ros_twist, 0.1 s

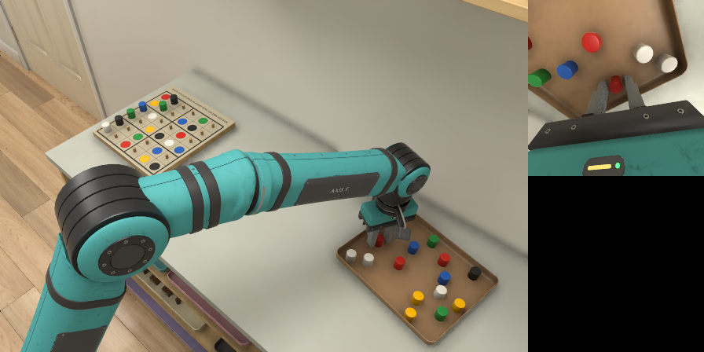R 875 39 23, 0 0 -100, -99 16 0, 30. Camera 364 -394 886, 31 61 -73, 89 -45 0

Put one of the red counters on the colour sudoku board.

twist: {linear: {x: -0.008, y: -0.004, z: 0.000}, angular: {x: -0.05, y: -0.06, z: 0.00}}
gripper: {position: 0.012}
